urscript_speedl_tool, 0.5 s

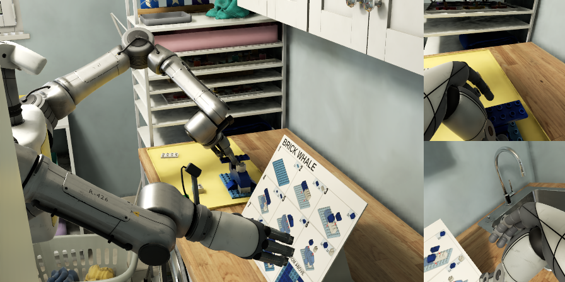R 90 552 901, 53 57 63, 76 0 -65, 49, tips 13 18 134, 25 83 135, 7 84 136, -11 84 131. L 47 717 1678, 56 82 13, 22 0 -97, 38, tips 13 -13 128, 16 -89 130, 7 -47 79, -11 -44 71. Base. Camera 796, -1 36 93, 100 4 0

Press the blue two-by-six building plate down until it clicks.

speedl(in_tool([0.000, 0.000, 0.000, 0.00, 0.00, 0.00]), a=5) # right
rq_move(134) # right
set_thumb([0.000, 0.000, 0.000]) # right
set_index([0.000, 0.000, 0.000]) # right
set_middle([0.000, 0.000, 0.000]) # right
set_ring([0.000, 0.000, 0.000]) # right
speedl(in_tool([0.008, -0.004, -0.010, -0.02, 0.00, -0.01]), a=5) # left
rq_move(160) # left
set_thumb([0.000, 0.000, 0.000]) # left
set_index([0.000, 0.000, 0.000]) # left
set_middle([0.000, 0.000, 0.000]) # left
set_ring([0.000, 0.001, 0.002]) # left
set_base([0.000, 0.000, 0.000])
